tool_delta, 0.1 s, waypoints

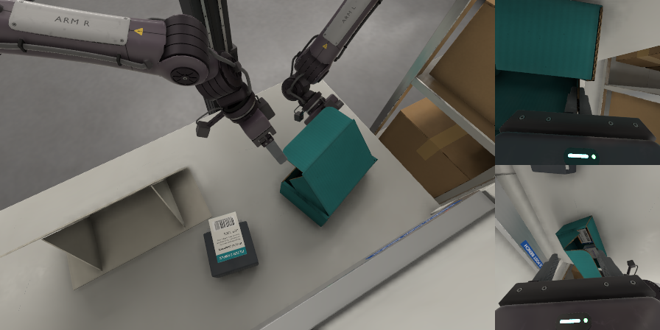R 30 490 284, 48 86 -19, -36 39 85, 75. L 254 619 387, 69 31 -65, 68 3 73, 2. Base. Camera 734, -5 90 44, 100 6 0

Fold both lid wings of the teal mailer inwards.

R465494508480513484500 L500500500500500500498 B500500500
